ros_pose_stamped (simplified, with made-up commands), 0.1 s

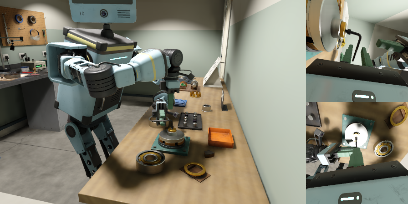R 493 -158 190, 0 0 -100, 54 -84 0, 0. L 459 -158 121, 43 -90 5, -2 5 100, 26. Base. Camera 773 -982 478, -38 87 -30, 92 40 0
right_pose: {position: {x: 0.4928, y: -0.1583, z: 0.1897}, orientation: {x: 0.959, y: 0.283, z: 0.001, w: 0.000}}
right_gripper: {position: 0.0000}
left_pose: {position: {x: 0.4591, y: -0.1580, z: 0.1213}, orientation: {x: 0.670, y: 0.155, z: 0.158, w: 0.709}}
left_gripper: {position: 0.0260}
base: {forward: 0.0000, left: 0.0000, turn_left: 0.000}

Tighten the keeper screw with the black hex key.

right_pose: {position: {x: 0.4918, y: -0.1597, z: 0.1881}, orientation: {x: 0.959, y: 0.283, z: 0.001, w: 0.000}}
left_pose: {position: {x: 0.4476, y: -0.1323, z: 0.1206}, orientation: {x: 0.675, y: 0.156, z: 0.157, w: 0.704}}
base: {forward: 0.0000, left: 0.0001, turn_left: 0.000}
